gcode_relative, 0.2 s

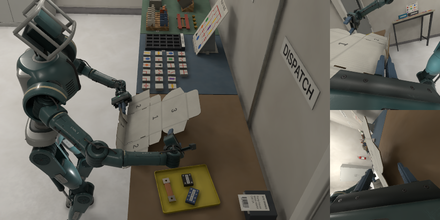R 599 -264 1026, 20 91 -37, 44 -42 -79, 70. L 359 58 919, 3 -99 -13, -88 4 -48, 6. Base. Camera 387 -1314 2125, 11 75 -66, 99 -12 3

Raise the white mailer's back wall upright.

T1 G91 G1 X6.4 Y-5.2 Z0.2 A2.2 B1.8 C-3.6 S70.4
T2 G91 G1 X-0.1 Y0.0 Z-0.7 A-0.1 B-0.9 C0.0 S0.2
